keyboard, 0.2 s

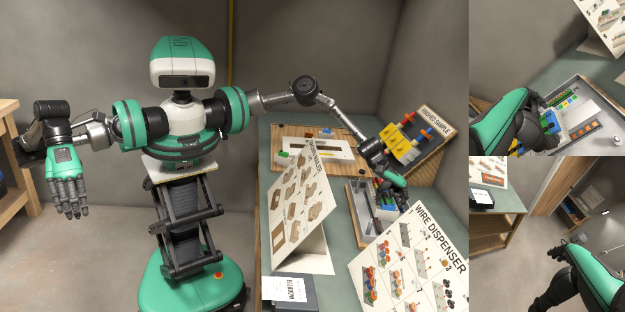R -367 517 686, 0 100 0, 46 0 -89, 96, tips 15 -12 123, 21 106 124, 4 106 125, -13 107 122, -28 104 102. L 564 720 970, 0 100 -3, -99 1 17, 37, tips 15 -11 124, 15 -82 125, 6 -44 74, -10 -40 64, -22 -39 59. Base. Camera 826, 1 49 87, 100 -3 0

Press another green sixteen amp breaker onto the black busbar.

L> d3 r34 w21 q3 x1 ring 0 0 1
